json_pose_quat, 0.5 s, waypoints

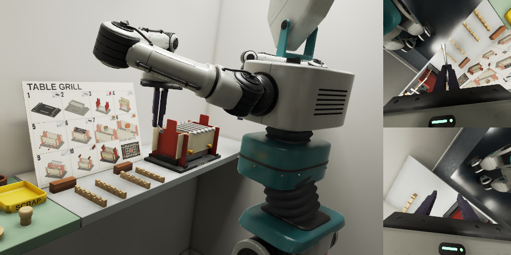R 437 -239 184, 0 -1 -100, -71 70 -1, 66. L 361 261 187, 0 1 -100, 39 92 1, 7. Base. Camera -435 818 397, 73 -65 -21, -64 -76 12
{"right": {"position": [0.437, -0.239, 0.184], "rotation": [0.001, -0.387, 0.922, -0.004], "gripper": 0.066}, "left": {"position": [0.361, 0.261, 0.187], "rotation": [0.001, 0.199, 0.980, 0.004], "gripper": 0.007}, "base": [0.000, 0.000, 0.000]}

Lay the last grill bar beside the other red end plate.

{"right": {"position": [0.437, -0.239, 0.183], "rotation": [0.001, -0.387, 0.922, -0.003]}, "left": {"position": [0.404, 0.154, 0.220], "rotation": [0.001, -0.020, 1.000, 0.001], "gripper": 0.000}, "base": [0.000, 0.000, -0.001]}
